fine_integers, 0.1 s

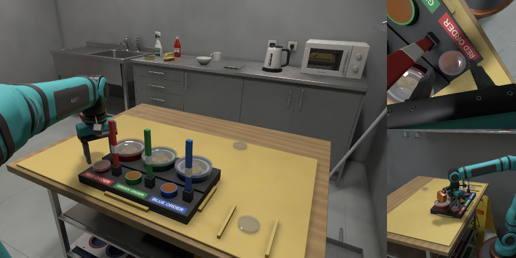R 441 149 91, 0 0 -100, -83 55 0, 67. Camera -148 -383 527, 86 31 -41, 35 -94 2
44068,14943,9059,14848,-27681,37,6659

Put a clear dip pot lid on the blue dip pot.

44028,14936,10157,14846,-27680,35,6659
